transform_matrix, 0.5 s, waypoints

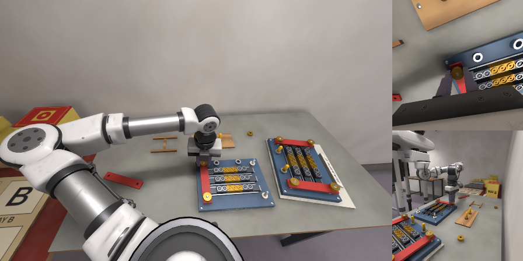R 556 -87 58, 0 0 -100, -20 -98 1, 26. Base. Camera 250 -12 552, 70 -11 -71, -15 -99 0
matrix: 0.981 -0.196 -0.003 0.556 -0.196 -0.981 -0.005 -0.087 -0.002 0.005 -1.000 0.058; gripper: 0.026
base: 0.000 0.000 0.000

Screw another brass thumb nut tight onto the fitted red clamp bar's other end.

matrix: 0.162 -0.987 0.003 0.559 -0.987 -0.162 -0.005 -0.086 0.006 -0.002 -1.000 0.058; gripper: 0.017
